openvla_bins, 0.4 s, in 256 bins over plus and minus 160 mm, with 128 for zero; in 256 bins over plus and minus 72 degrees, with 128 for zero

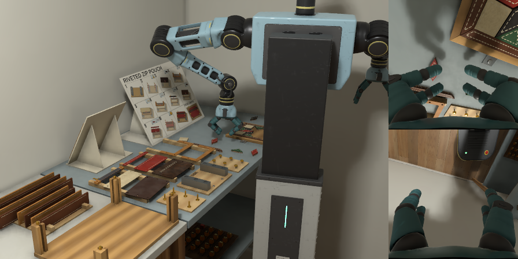R 695 -112 1832, 0 94 35, -96 -9 25, 112, tips 19 -66 131, 19 66 131, -19 66 131, -19 -66 131. L 128 26 1943, -1 96 28, 98 7 -19, 33, tips 19 24 110, 19 -25 109, -19 -25 110, -19 25 110. Base. Camera 739, 0 -94 -35

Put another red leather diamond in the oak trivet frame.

128 128 128 128 128 128 255 128 128 128 128 128 128 128 128 128 128 128 128 106 136 118 128 118 124 76 128 128 128 128 128 128 128 128 128 128 128 128 128 128 128
